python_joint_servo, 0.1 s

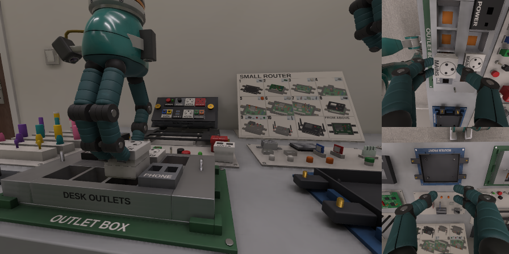R joints 127 85 -65 117 118 -104 -24, 414 -231 216, 0 0 -100, 0 100 0, 30, tips 0 -24 146, 12 23 147, -12 23 147. L joints 150 66 -109 131 -69 66 82, 373 115 81, -1 0 -100, 100 -5 -1, 40, tips 0 29 145, 12 -28 146, -12 -28 146. Torso joints 358. Base. Camera 184 10 133, 98 11 -16, 11 -99 0
right.servo_j([2.222, 1.487, -1.127, 2.045, 2.054, -1.822, -0.418])
right.gripper.move(0.030)
right.move_thumb(0.000, -0.024, 0.146)
right.move_index(0.012, 0.023, 0.147)
right.move_middle(-0.012, 0.023, 0.147)
left.servo_j([2.612, 1.152, -1.902, 2.288, -1.202, 1.155, 1.436])
left.gripper.move(0.040)
left.move_thumb(0.000, 0.029, 0.145)
left.move_index(0.012, -0.028, 0.146)
left.move_middle(-0.012, -0.028, 0.146)
torso.move(0.358)
base.move(0.000, 0.000, 0.000)

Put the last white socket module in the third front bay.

right.gripper.move(0.031)
left.servo_j([2.587, 1.152, -1.906, 2.283, -1.209, 1.139, 1.426])
left.gripper.move(0.025)
left.move_thumb(0.000, 0.013, 0.140)
left.move_index(0.012, -0.015, 0.143)
left.move_middle(-0.012, -0.015, 0.143)
